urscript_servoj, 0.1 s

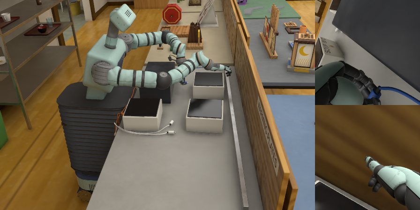R joints 97 18 -56 58 50 -71 95, 752 74 102, 27 29 -92, 96 -12 24, 0, tips 54 81 67, 19 67 88, 4 71 93. L joints 89 58 -63 113 105 -76 -3, 522 73 62, 27 18 -95, 5 98 20, 10, tips 13 -27 104, 21 -50 106, 6 -50 105. Torso joints 112. Base. Camera 637 -1640 934, -14 85 -51, 99 13 -6
servoj([1.6950, 0.3111, -0.9797, 1.0045, 0.8731, -1.2471, 1.6663]) # right
rq_move(255) # right
set_thumb([0.054, 0.081, 0.067]) # right
set_index([0.019, 0.067, 0.088]) # right
set_middle([0.004, 0.071, 0.093]) # right
servoj([1.5604, 1.0080, -1.0993, 1.9657, 1.8382, -1.3316, -0.0553]) # left
rq_move(223) # left
set_thumb([0.013, -0.027, 0.104]) # left
set_index([0.021, -0.050, 0.106]) # left
set_middle([0.006, -0.050, 0.105]) # left
set_torso([0.112])
set_base([0.000, 0.000, 0.0000])

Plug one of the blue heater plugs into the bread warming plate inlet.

servoj([1.6949, 0.3127, -0.9791, 1.0036, 0.8737, -1.2453, 1.6635]) # right
set_middle([0.004, 0.070, 0.093]) # right
servoj([1.5618, 1.0053, -1.0991, 1.9585, 1.8409, -1.3326, -0.0595]) # left
rq_move(255) # left
set_thumb([0.015, -0.045, 0.097]) # left
set_index([0.018, -0.040, 0.102]) # left
set_middle([0.004, -0.041, 0.101]) # left
